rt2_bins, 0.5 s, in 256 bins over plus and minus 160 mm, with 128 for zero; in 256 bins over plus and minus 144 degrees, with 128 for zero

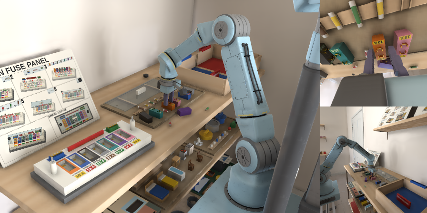R 524 -150 42, 0 0 -100, 2 -100 0, 31. Base. Camera -158 892 677, 50 -73 -47, -81 -59 5

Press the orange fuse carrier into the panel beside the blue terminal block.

0 128 127 124 128 128 128 255 128 128 128
